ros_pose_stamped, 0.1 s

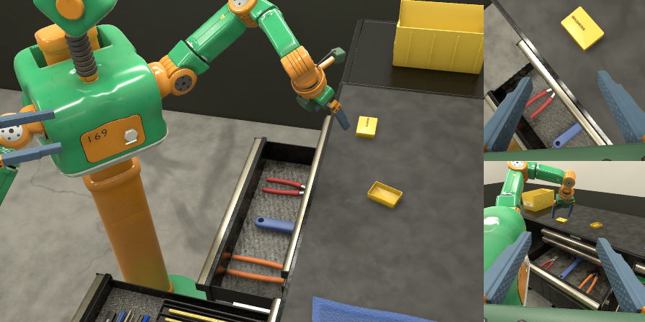R 214 -115 494, 13 99 -11, 98 -14 -11, 80. L 269 466 306, -13 48 -87, 98 19 -5, 80. Camera 1064 -138 1114, -66 31 -69, 48 87 -7
right_pose: {position: {x: 0.2143, y: -0.1151, z: 0.4939}, orientation: {x: -0.586, y: -0.459, z: -0.477, w: 0.467}}
right_gripper: {position: 0.0800}
left_pose: {position: {x: 0.2691, y: 0.4659, z: 0.3063}, orientation: {x: -0.621, y: -0.741, z: -0.145, w: 0.210}}
left_gripper: {position: 0.0800}

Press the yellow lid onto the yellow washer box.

right_pose: {position: {x: 0.2144, y: -0.1150, z: 0.4940}, orientation: {x: -0.585, y: -0.460, z: -0.477, w: 0.467}}
left_pose: {position: {x: 0.2818, y: 0.5007, z: 0.3040}, orientation: {x: -0.562, y: -0.765, z: -0.169, w: 0.264}}
